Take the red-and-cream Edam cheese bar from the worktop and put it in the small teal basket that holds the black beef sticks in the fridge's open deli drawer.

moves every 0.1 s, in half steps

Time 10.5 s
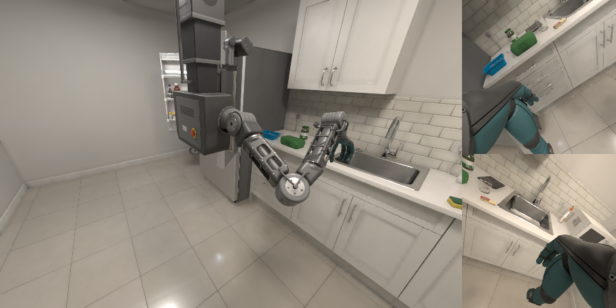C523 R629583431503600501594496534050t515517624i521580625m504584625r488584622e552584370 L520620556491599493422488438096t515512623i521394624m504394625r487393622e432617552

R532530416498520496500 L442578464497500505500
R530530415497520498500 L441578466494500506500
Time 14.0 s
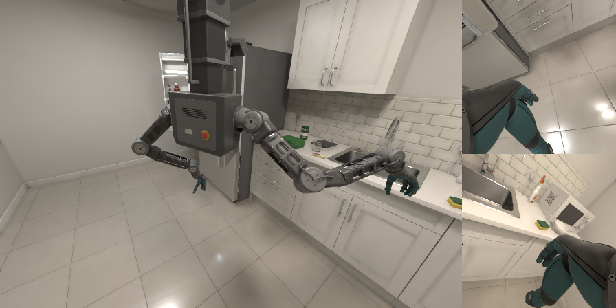C523 R695612417510599500599490507058t515511624i521583626m504584625r488584622e578589393 L440695519482594471451466420096t515512623i521394624m504394625r487393622e362596496

B495485579
B493485580
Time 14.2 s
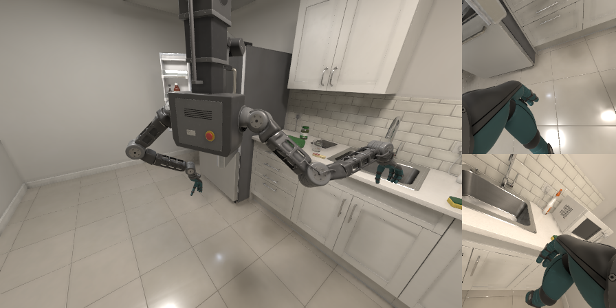C523 R701612442510599501598490519058t515511624i521583626m504584625r488584622e587589404 L436695512486594469461466414096t515512623i521394624m504394625r487393622e360596480

B492485581
B491485581
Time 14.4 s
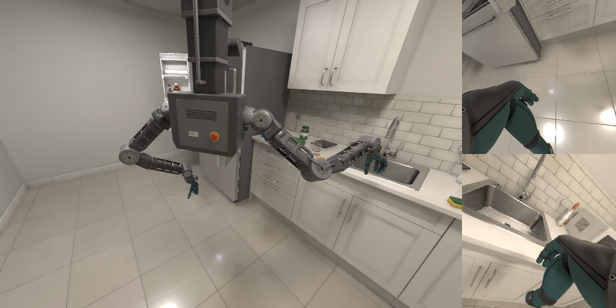C523 R702612467510599502595490531058t515511624i521583626m504584625r488584622e595589416 L431695504490594467472466410096t515512623i521394624m504394625r487393622e360596463

B490486580
B490488577
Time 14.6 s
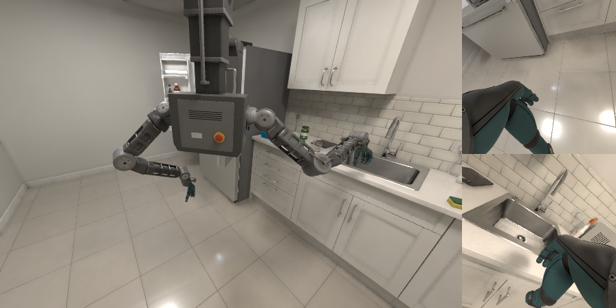C523 R701612492510599503590490542058t515511624i521583626m504584625r488584622e601589428 L428695495494594466483466408096t515512623i521394624m504394625r487393622e362596446

B490489574
B491490570
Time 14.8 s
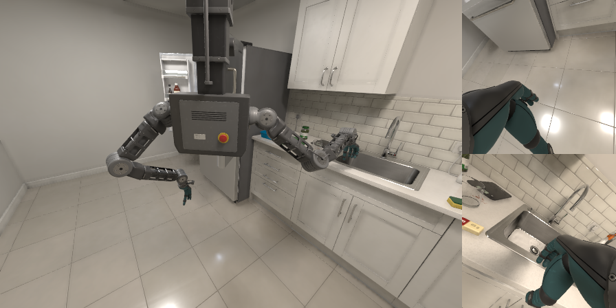C523 R697612514509599504585490552058t515511624i521583626m504584625r488584622e605589439 L424695487497594466494466406096t515512623i521394624m504394625r487393622e365596431

B491491564
B491493558
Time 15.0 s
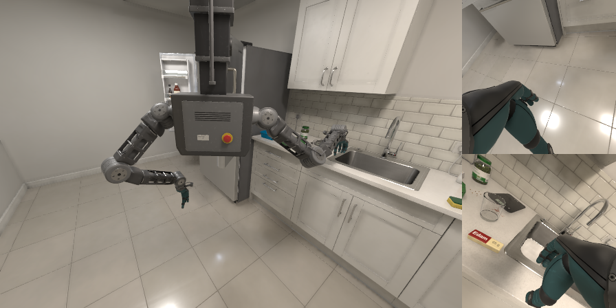C523 R692612533509599505580490560058t515511624i521583626m504584625r488584622e607589450 L423695480501594466503466406096t515512623i521394624m504394625r487393622e370596418

B492495551
B493496544
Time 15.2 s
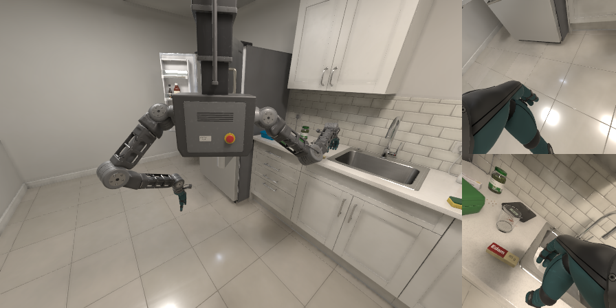C523 R685612546509599506575490566058t515511624i521583626m504584625r488584622e607589459 L421695474503594466510466407096t515512623i521394624m504394625r487393622e373596407

B495497535
B496497526
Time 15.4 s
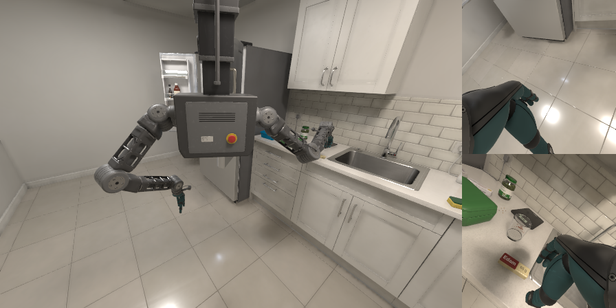C523 R681612556508599506571490569058t515511624i521583626m504584625r488584622e607589465 L421695470505594466514466407096t515512623i521394624m504394625r487393622e377596400

B497498517
B499500509
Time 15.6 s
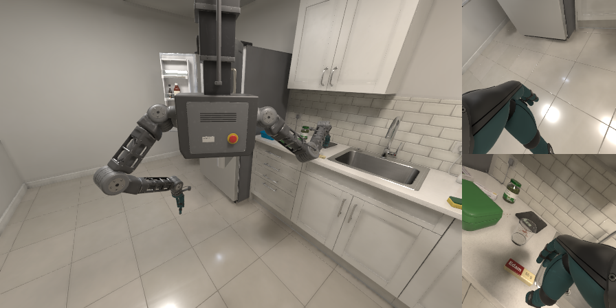C523 R679612559508599507570490571058t515511624i521583626m504584626r488584622e607589467 L421695468506594466517466408096t515512623i521394624m504394625r487393622e378596396

hold
hold
